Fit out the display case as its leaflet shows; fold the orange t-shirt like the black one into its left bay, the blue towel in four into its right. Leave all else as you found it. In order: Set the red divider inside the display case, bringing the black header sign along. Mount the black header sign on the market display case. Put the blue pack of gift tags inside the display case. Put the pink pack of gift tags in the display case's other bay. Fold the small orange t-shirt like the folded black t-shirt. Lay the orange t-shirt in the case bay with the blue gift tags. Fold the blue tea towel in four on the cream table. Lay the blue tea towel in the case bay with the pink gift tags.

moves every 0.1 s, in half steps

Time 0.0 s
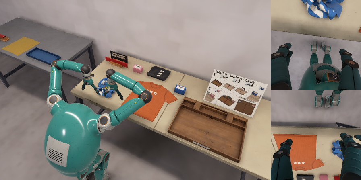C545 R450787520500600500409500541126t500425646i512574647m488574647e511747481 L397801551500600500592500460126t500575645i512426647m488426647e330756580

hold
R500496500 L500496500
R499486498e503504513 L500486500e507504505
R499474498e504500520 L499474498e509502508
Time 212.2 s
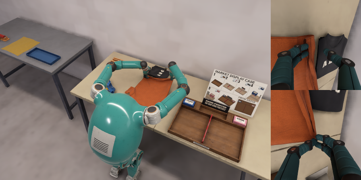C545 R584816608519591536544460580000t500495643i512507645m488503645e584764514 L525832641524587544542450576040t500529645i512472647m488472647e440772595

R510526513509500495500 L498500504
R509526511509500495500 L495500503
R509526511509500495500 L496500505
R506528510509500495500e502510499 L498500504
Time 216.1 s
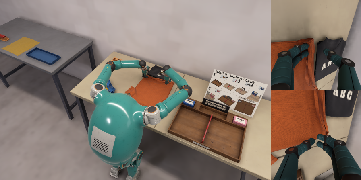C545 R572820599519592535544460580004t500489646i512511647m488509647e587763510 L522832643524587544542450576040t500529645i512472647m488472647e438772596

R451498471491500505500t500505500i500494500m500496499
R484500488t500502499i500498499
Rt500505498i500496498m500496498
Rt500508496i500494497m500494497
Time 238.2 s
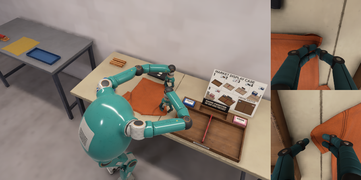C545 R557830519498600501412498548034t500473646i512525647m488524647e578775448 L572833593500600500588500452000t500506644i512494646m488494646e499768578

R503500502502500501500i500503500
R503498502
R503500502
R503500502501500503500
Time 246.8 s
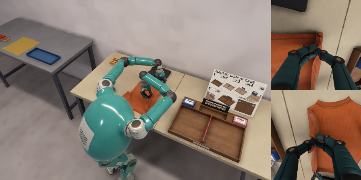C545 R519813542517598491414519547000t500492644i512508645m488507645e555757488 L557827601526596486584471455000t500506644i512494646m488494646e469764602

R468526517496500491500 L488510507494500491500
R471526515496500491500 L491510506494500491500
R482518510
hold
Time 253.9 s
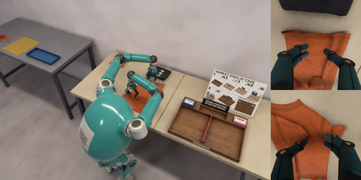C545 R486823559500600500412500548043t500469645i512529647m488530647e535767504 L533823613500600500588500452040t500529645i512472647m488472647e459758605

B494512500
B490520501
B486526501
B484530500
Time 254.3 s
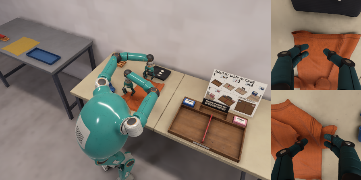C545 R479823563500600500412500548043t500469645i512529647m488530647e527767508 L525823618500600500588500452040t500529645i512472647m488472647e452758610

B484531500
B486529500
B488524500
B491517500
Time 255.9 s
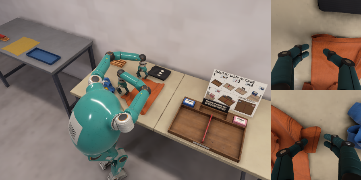C545 R465831572502600498412503548043t500469645i512529647m488530647e512770517 L510831628502600498588497452038t500528645i512474646m488473646e436762619

R500530500 L498530503499500497500
R500524500 L497524501i500499500
R500518500 L500518500
R500516500 L500516500
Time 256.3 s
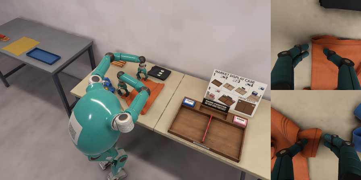C545 R465836572503600498412503548043t500469645i512529647m488530647e511773517 L510836628503600498588497452039t500529646i512473647m488473647e435764619

R500512500 L500512500
R500508500 L500508500
hold
Ri500501500
Lt500499499
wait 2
R503502499t500503500i500498500m500498500 L501502498t500496500i500502500m500503500
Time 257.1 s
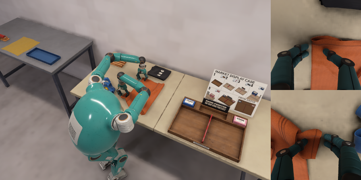C545 R465837572502600498412503548043t500469645i512529646m488530646e511774517 L510837628503600498588497452038t500528645i512473646m488473646e436765619

R504502498t500506499i500495499m500495499 L504502498t500494499i500504499m500505499
R504502498t500508498i500493499m500494499 Lt500492498i500506499m500506499
R506502499t500505499i500495499 L504502498t500495499
R506502499t500506498i500494499m500494499 L504502498t500494499i500505499m500505499
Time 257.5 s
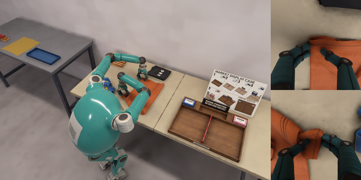C545 R466837572503600498412503548031t500476644i512524645m488524645e512774516 L510837628503600498588497452025t500521644i512478646m488478646e436765619

R504500498t500506499i500495499 L504500498t500495499i500505499m500505499
R504500498m500495500 L504500498t500495499i500505499
R504500498t500504500i500496500m500496500 Li500504500m500504500
R504500498t500503500m500496500 L503500499t500497500i500503500m500503500
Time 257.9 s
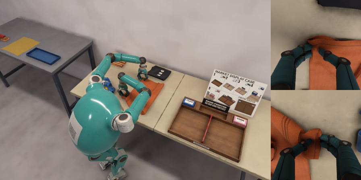C545 R467837571503600498412503548020t500482643i512519645m488519645e513774516 L511837627503600498588497452015t500516643i512483645m488483645e437765619

R504500498t500503500i500496500m500496500 L504500498t500497500i500503500m500503500
R504500498t500503500 L504500498t500497500i500503500m500503500
R504500498t500503500i500496500m500497500 L504500498t500497500i500503500m500503500
R504500498t500503500m500497500 Lt500497500i500503500m500503500
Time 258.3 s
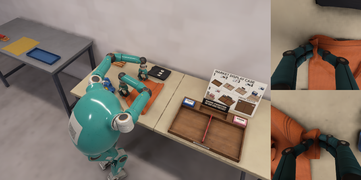C545 R468837571503600498412503548012t500485643i512515645m488515645e514774516 L512838627503600498588497452009t500512643i512486645m488487645e438765618

R504500498t500503500i500497500m500497500 L503500499t500497500i500503500m500503500
R504500498t500503500i500497500m500497500 L503500499t500497499i500503499m500503499
R504500498501500498500t500503499i500496499m500497499 L504500498t500497499i500503499m500503499
R508500495499500497500t500503499m500497499 L508500495498500499500t500497499i500503499m500503499
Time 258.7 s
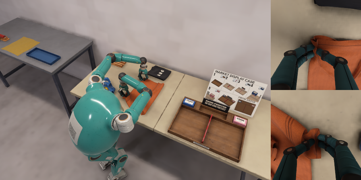C545 R469837570503600498412504548006t500489643i512511645m488512645e515774515 L513837626503600498588496452003t500509642i512489644m488490644e438765618

R510500495t500503499i500497499m500497499 L512500493499500497500m500502500
R508500495t500502500i500498500 Li500502500m500502500
Ri500498500m500498500
Rt500502500i500498500 Lt500498500i500502500
Rm500498500 Lm500502500
Rt500502500i500497500m500498500 Li500502500
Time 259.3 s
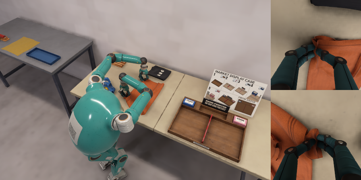C545 R470837569504600498412504548001t500491643i512509645m488509645e516774515 L514837626504600498588495452000t500508643i512490645m488491645e439766618

Rt500502500 Lt500497500i500503500
Rt500503499m500498499 Lt500497499m500503499
Ri500497499m500497499
Rt500503499 Lt500496499i500504499m500504499
Ri500497499
hold
Rt500503499i500496499 Lt500495498
R499500502 Li500505498m500505498
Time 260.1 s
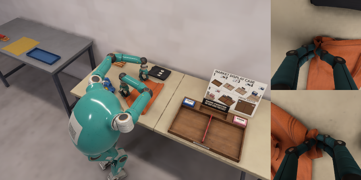C545 R470837569504600498412504548000t500492643i512508645m488508644e516774515 L514837626504600498588495452000t500507644i512491646m488491645e439766618

R491492506 L500498500
R482480510t500504499m500497500 L499492502
R479474510498500499500 L499490502499500502500
R483474508 L500490500m500504499
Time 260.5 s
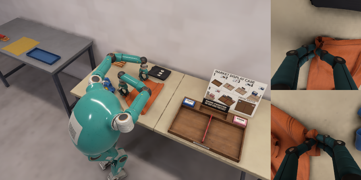C545 R467834571504600497412505548000t500492644i512508645m488508645e512772516 L514836626504600498588496452000t500507644i512491646m488492645e439765618

R488474507t500504498i500496499m500497499e490478505 L502490501
R495472504t500505498m500496499 L502488501502500501500
R499470502 L500488500m500505498
R500470500 L501490498501500503500
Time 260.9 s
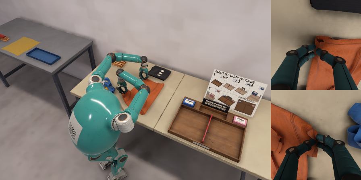C545 R465828572504600497412505548000t500492644i512508646m488507645e511768517 L514834626503600498588497452000t500507644i512491646m488492646e439764618

R504470498502500501500i500495498 L504490498502500504500
R507470497 L504490498
R510468495 L504488498501500503500
R512470493 L504490498501500503500
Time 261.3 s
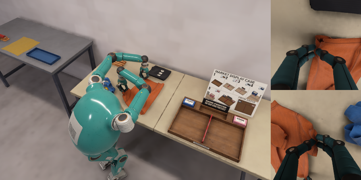C545 R467821571504600498412504548000t500492644i512507646m488507646e512765516 L514831626501600499588499452000t500507644i512491646m488492646e441763617

R509480494 L504494498
R504494498499502502500
hold
R500500500500500500500
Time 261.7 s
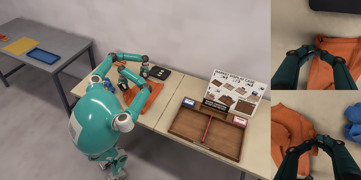C545 R468819570503600498413504548000t500492644i512507646m488507646e514764516 L515831625500600500588500452000t500507644i512491646m488492646e442763617

hold
hold
hold
R512490493502500504500 L504494498502500504500
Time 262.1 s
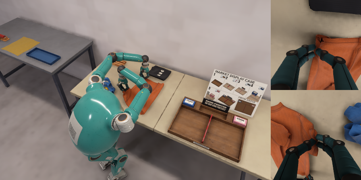C545 R468818570503600498412504548000t500492644i512507646m488507646e514764516 L515831625500600500588500452000t500507644i512491646m488492646e442763617

R525480487504500505500 L507488497505500508500
R531478484503500507500 L512488493505500508500
R530480483503500507500 L510490495505500508500
R530484483503500507500 L510492495506500506500
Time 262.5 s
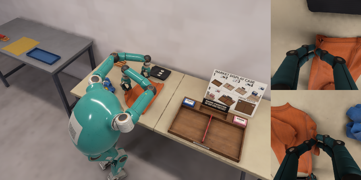C545 R474814567499600501412498548000t500492644i512507646m488507646e522763511 L517828624494600503587507452000t500507644i512491646m488492646e446762615

R531488482503500507500 L512492493506500506500
R532490483503500507500 L513494491506500506500
R533490481503500507500e537498469 L515496491508500505500
R533492481503500507500 L515496491508500505500
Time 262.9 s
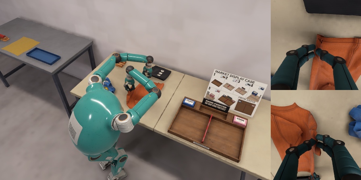C545 R481811563494600504413493548000t500492644i512507646m488507646e530763505 L520827623490599508587513453000t500507644i512491646m488492646e451761612

R535494482503500507500 L515496491507500504500
R535496482503500507500 L516498489507500504500
R533496481503500507500 L515498491507502504500
R533498481503500507500 L515500491507502504500
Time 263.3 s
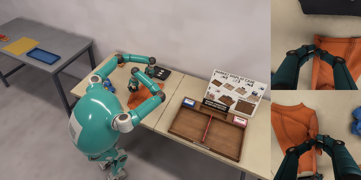C545 R489811559489599506413487548000t500492644i512507646m488507646e537765497 L523826621486598513586518453000t500507644i512491646m488492646e457761609

R532500483503500507500 L514500493507500504500
R531506482505500508500 L514502493507500504500
R532510483505500508500 L515502491507500504500
R532514483503500507500 L513504491506502506500
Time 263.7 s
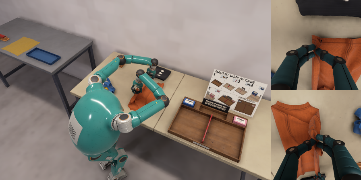C545 R496812555483598509414481547000t500492644i512507646m488507646e544769490 L526827619483597518585524454000t500507644i512491646m488492646e462761605

R530516483503500507500 L513506491506502506500
R530522483505500508500 L513508494507500504500
R530526483505500508500 L513508494507500504500
R530528483503500507500 L513510491507502504500
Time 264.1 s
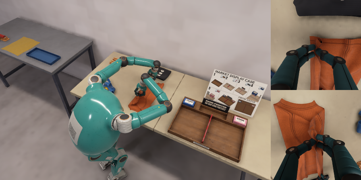C545 R502817552478597512415475547000t500492644i512507646m488507646e548774482 L529828618479595522584529454000t500507644i512491646m488492646e467763601

R526526486503500507500 L510508492505502503500
R515516491502500504500 L507506497503500502500
R507506497t500505498 L503502499
hold
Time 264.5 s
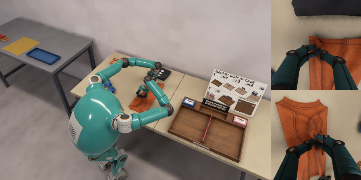C545 R505820550476596513416472546000t500492644i512508646m488507646e550777477 L530829617478594524583531455000t500507644i512491646m488492646e469764599

hold
hold
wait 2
R507508497503500502500 L504504498501500503500
R514516493504500505500 L508506495502500504500
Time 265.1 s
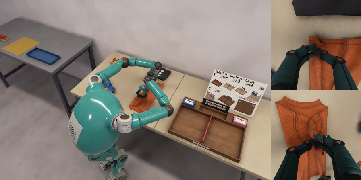C545 R505820550476596513416472546000t500492644i512508646m488507646e551778476 L530829617478594524583531455000t500507644i512491646m488492646e470764598

R519520489503500507500 L509508494501500506500
R516520489503500507500e508512472 L509508494501500506500
R514522490503500507500 L508508495504500505500
R514522493504500505500 L508508495504500505500
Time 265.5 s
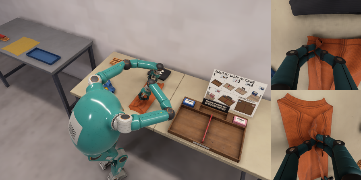C545 R508824548471594516417467545000t500492644i512508646m488507646e553781470 L532831616474593525582535455000t500507644i512491646m488492646e474766594

R513524494506500506500 L508510495502500504500
R514524493505500508500m500496498 L508510495502500504500
R512524493503500507500 L508508495504500505500
R510524495503500507500 L508508495504500505500
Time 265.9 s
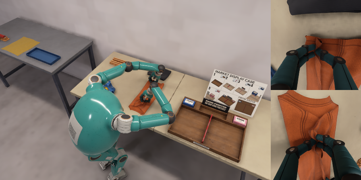C545 R511830546466592519419461544000t500492644i512508646m488507646e553786465 L534833615470591528581539456000t500507644i512491646m488492646e478768589

R507514497
hold
hold
L500500500
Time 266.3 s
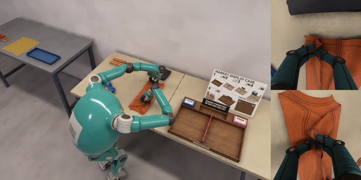C545 R512832546464591520420459544000t500492644i512508646m488507646e553787464 L534834615469591528580541457000t500507644i512491646m488492646e479769588

hold
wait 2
L503502499
hold
hold
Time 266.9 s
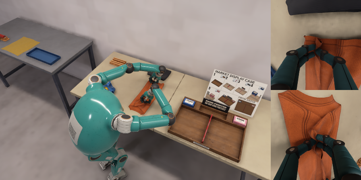C545 R512832546464591520420459544000t500492644i512508646m488507646e553787464 L534834614469591528580541457000t500507644i512491646m488492646e479770587

hold
hold
R504500498498500496500 L503498499498500496500i500504499m500504499
R505498496495500492500t500498500i500502500m500502500 L504496498495500492500t500501500i500499500m500499500
R505498496495500490500t500488502i500511501m500511501 L505494496494500491500t500511502i500490501m500490501
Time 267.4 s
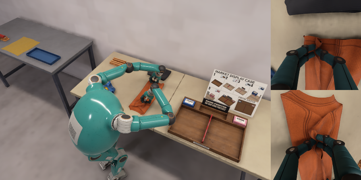C545 R513832546467593519419462545000t500492644i512508646m488508646e553786465 L535834614472592527581538456000t500508644i512491646m488492646e478769589

R505498496493500488500t500482502i500517501m500517501 L507496497494500491500t500517502i500485501m500485501
R507498497493500488500 L507496497495500490500t500515501m500486501
R507498497495500490500 L506496499495500490500
R507498497495500490500 L505496496494500491500
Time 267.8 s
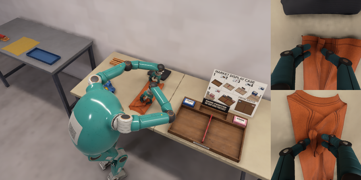C545 R514831545475596514416471546031t500475646i512524647m488524647e553783467 L536833614479595523584530454029t500524645i512477647m488477647e475767592

R507496497495500490500 L505496496494500491500
R507498497494500491500 L505496496494500491500
R506498494494500491500 L506496499495500490500
R505498496495500490500 L507498497495500490500
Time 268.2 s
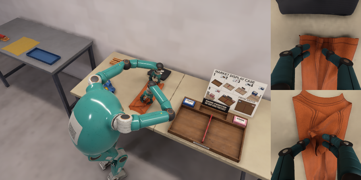C545 R516831544481598511415478547033t500474646i512525647m488525647e553781469 L538832613484597520585523453031t500525645i512476647m488476647e473766596

R505498496495500490500 L504498498495500492500
R504498498 L504498498
hold
R503500499498500499500
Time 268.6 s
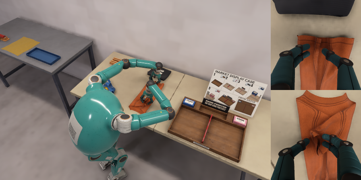C545 R517830543486599508413484548033t500474646i512525647m488525647e553779471 L539832612489598518586518453031t500525645i512476647m488476647e471766597

hold
hold
R502506497498498496500
R508512495495498492500
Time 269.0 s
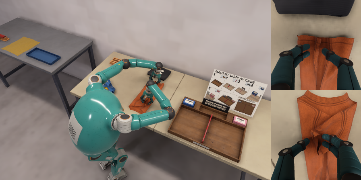C545 R517831543488599507413486547033t500474646i512525647m488525647e552779471 L539832612489598518586518453031t500525645i512476647m488476647e471766597

R510512495495500490500
R510510495494500491500 L500500500498500499500
R512506493
R514504493
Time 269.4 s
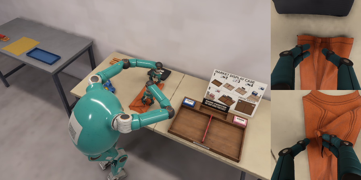C545 R520833542493600503412493547033t500474646i512525647m488525647e552779472 L539832612490598517586517453031t500525645i512476647m488476647e471766597

R515502491
R516500489
R516500489
R515500491
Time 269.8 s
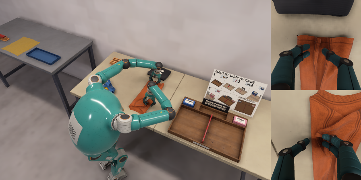C545 R523833540493600503412493547033t500474646i512525647m488525647e553779469 L539832612490598517586517453031t500525645i512476647m488476647e471766597

R514500493
R517500492
R517500492
R514498493
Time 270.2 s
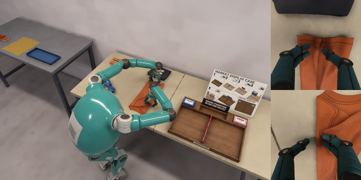C545 R527833538493600503412493547033t500474646i512525647m488525647e554779466 L539832612489598517586517453031t500525645i512476647m488476647e471766597

R508498495
R504500498
hold
hold
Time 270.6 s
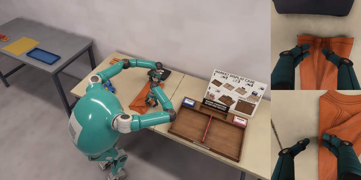C545 R528833537493600503412493547033t500474646i512525647m488525647e554778465 L539832612489598517586517453031t500525645i512476647m488476647e471766597

R501480498501496498500t500505500i500495500m500495500 L503482492499496497500t500504500i500496500m500496500
R502464494500490496500 L505464484499490494500
R500464493499486497500t500506500i500495500m500495500e503470499 L506460480497484493500
R498476492498482499500t500506500i500495500m500495500 L507472478496480495500
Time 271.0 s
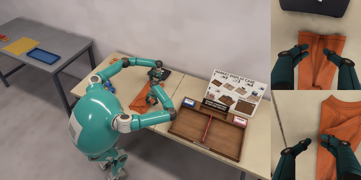C545 R528827536495600503409494540023t500480646i512520647m488520647e555775465 L540825609492599515591513460039t500528645i512473647m488473647e470763598

R497484493499476502500t500506500i500495500m500495500 L510482478496476495500
R494490494498470506500t500506500i500495500m500495500 L512486477496470495500
R492494495500468507500t500506500i500495500m500495500 L511490476496468495500
R487494494500468507500t500505500i500495500m500495500 L511492476494468494500
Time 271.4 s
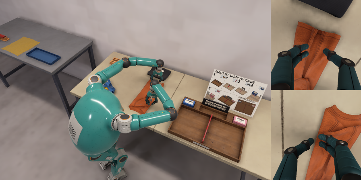C545 R527825535491600501402491519010t500487646i512514647m488514647e555773465 L542822604493599510598509481039t500529645i512472647m488472647e472761596

R484494495500470507500t500505500i500495500m500495500 L511492476493468496500
R482496495498468506500t500505500i500494500m500494500 L512494474493468496500e509492489
R479496496498468506500t500505500i500494500m500494500 L513494473496468495500
R476496497498468506500t500504500i500494500m500494500 L512494474496468495500
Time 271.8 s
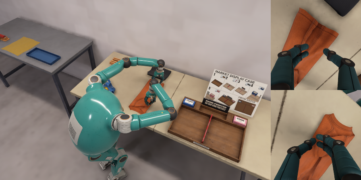C545 R522824533486599497401486496000t500493646i512508647m488508647e555774466 L545821598495600504600505505039t500529645i512472647m488472647e473760594

R473496497500468507500t500502499i500498499m500498499 L513494473493468496500
R471498498500468507500t500506498i500496498m500496498 L513496473493468496500
R469498497498468506500t500509496i500494497m500494497 L514496471494468494500
R466498497498468506500t500509496i500493497m500493497 L515496469494468494500
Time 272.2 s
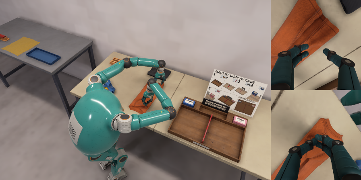C545 R516823533483598493406482472000t500497645i512505646m488505646e554775469 L548820592498600499596502529039t500529645i512472647m488472647e475760593

R462498500500470507500t500502500i500498500m500498500 L516496468496468495500
R461500499500470507500t500501500 L516498468495468497500
R458500499498468506500 L517500466493468496500
R460500500498470506500t500501499e489498529 L516500468494470494500
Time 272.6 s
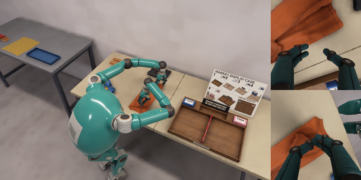C545 R507823532480597488416477451000t500496645i512505647m488505647e552777473 L552819584502600495586500551039t500529645i512472647m488472647e476760591

R474500500500482504500 L508500479498482496500
R491500499
R498500499t500502499
R500500500500500500500
hold
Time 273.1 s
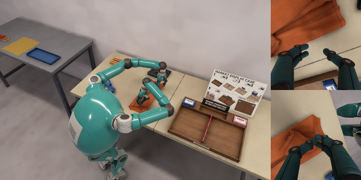C545 R505823532480597487419476446000t500496645i512505646m488505646e551776475 L553819583504600495583500555039t500529645i512472647m488472647e476760591

hold
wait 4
B500497506
B499491515
B499484526
